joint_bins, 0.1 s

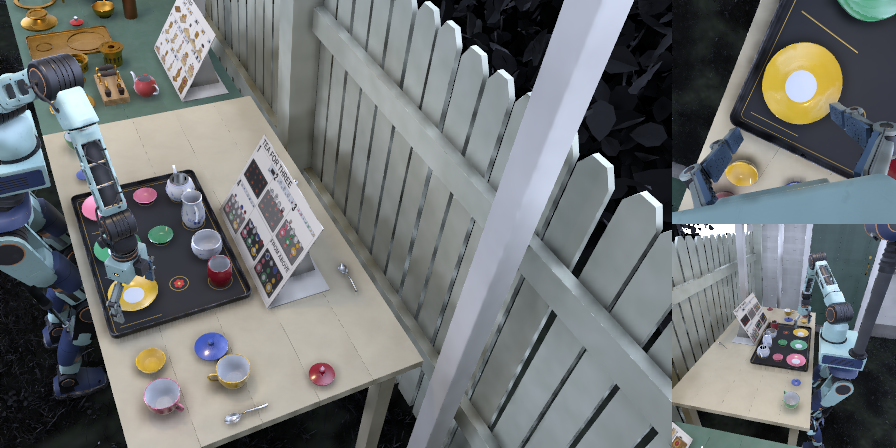R joints 60 50 -10 100 16 31 -35, 224 -465 58, 1 0 -100, 71 71 1, 138. Torso joints 401. Base. Camera 126 -1606 1443, 36 61 -70, 90 -44 9

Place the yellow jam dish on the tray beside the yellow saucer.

131 138 124 106 129 141 136 255 128 128 128 128
